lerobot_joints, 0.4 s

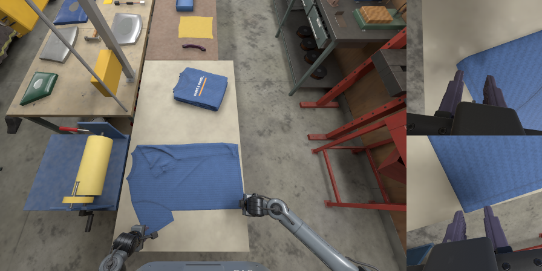R joints -18 39 -36 106 -39 -62 2, 181 -216 68, 0 0 -100, 99 -15 0, 30. L joints -56 4 8 110 -15 -53 101, 46 295 56, 0 0 -100, 100 0 0, 32. Torso joints 693. Base. Head 0 69. Camera 216 0 980, 36 0 -93, 0 -100 0
{"right_j1.pos": -18.5, "right_j2.pos": 38.6, "right_j3.pos": -35.6, "right_j4.pos": 106.4, "right_j5.pos": -38.8, "right_j6.pos": -61.9, "right_j7.pos": 2.0, "right_grip.pos": 31, "left_j1.pos": -56.3, "left_j2.pos": 4.1, "left_j3.pos": 8.0, "left_j4.pos": 109.7, "left_j5.pos": -15.3, "left_j6.pos": -52.8, "left_j7.pos": 101.2, "left_grip.pos": 34, "t1.pos": 692.7, "forward.pos": 0.0, "left.pos": 0.0, "turn_left.pos": 0.0, "pan.pos": 0.0, "tilt.pos": 68.8}

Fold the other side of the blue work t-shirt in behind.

{"right_j1.pos": -15.4, "right_j2.pos": 40.3, "right_j3.pos": -41.4, "right_j4.pos": 103.7, "right_j5.pos": -34.8, "right_j6.pos": -59.5, "right_j7.pos": -5.6, "right_grip.pos": 31, "left_j1.pos": -55.8, "left_j2.pos": 4.2, "left_j3.pos": 7.7, "left_j4.pos": 108.7, "left_j5.pos": -14.9, "left_j6.pos": -52.3, "left_j7.pos": 100.9, "left_grip.pos": 34, "t1.pos": 692.7, "forward.pos": 0.1, "left.pos": 0.0, "turn_left.pos": 0.0, "pan.pos": -0.1, "tilt.pos": 68.8}
